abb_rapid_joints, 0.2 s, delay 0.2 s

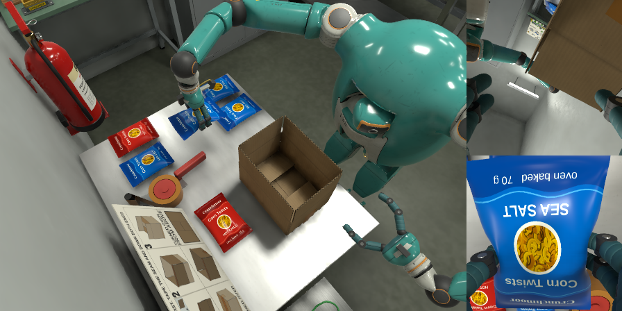R joints 82 74 -57 88 92 -95 -57, 520 -345 160, -2 0 -100, -1 100 0, 74, tips 0 -51 146, 12 41 147, -12 41 147. L joints 51 96 -76 113 16 65 -22, 331 217 179, 2 -100 2, 90 1 -44, 106, tips 0 62 145, 12 -61 147, -12 -61 147. Torso joints 454. Base. Camera 761 280 987, -26 -45 -86, -82 57 -4
T_ROB_R: MoveAbsJ [82.3,73.6,-57.0,88.5,91.7,-95.5,-56.8], vmax, fine, tool0;
T_ROB_R: g_MoveTo 74.1;
T_ROB_R: Set_thumb [0.0,-50.5,145.6];
T_ROB_R: Set_index [11.5,40.6,146.6];
T_ROB_R: Set_middle [-11.5,40.8,146.6];
T_ROB_L: MoveAbsJ [51.3,96.3,-75.5,112.8,15.9,64.6,-21.6], vmax, fine, tool0;
T_ROB_L: g_MoveTo 106.2;
T_ROB_L: Set_thumb [0.0,62.1,145.1];
T_ROB_L: Set_index [11.5,-61.2,146.8];
T_ROB_L: Set_middle [-11.5,-61.1,146.9];
Set_torso [454.2];
Set_base [0.0,0.0,0.0];

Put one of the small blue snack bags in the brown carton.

T_ROB_R: MoveAbsJ [94.7,69.1,-58.6,93.9,99.7,-104.5,-42.9], vmax, fine, tool0;
T_ROB_R: g_MoveTo 70.1;
T_ROB_R: Set_thumb [0.0,-48.7,145.7];
T_ROB_R: Set_index [11.5,38.8,146.5];
T_ROB_R: Set_middle [-11.5,39.8,146.5];
T_ROB_L: MoveAbsJ [51.2,96.4,-75.5,112.8,15.9,64.6,-21.6], vmax, fine, tool0;
T_ROB_L: g_MoveTo 106.6;
T_ROB_L: Set_thumb [0.0,62.3,145.1];
T_ROB_L: Set_index [11.5,-61.5,146.9];
T_ROB_L: Set_middle [-11.5,-61.5,146.8];
